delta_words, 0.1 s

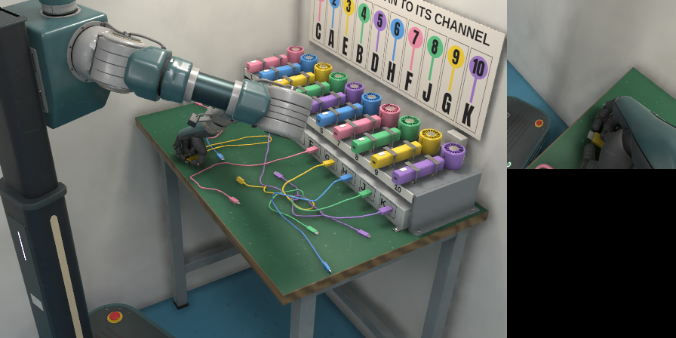R -172 896 1381, -12 98 -17, -75 3 66, 11, tips 17 29 106, 17 66 107, 6 44 74, -10 40 66, -22 39 59. Base. Camera 892, 0 55 83, 100 0 0

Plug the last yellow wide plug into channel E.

R right 7 away 7 tipaway 0 open 1t500500500i500500500m499500499r500500499l501500499 B500500500
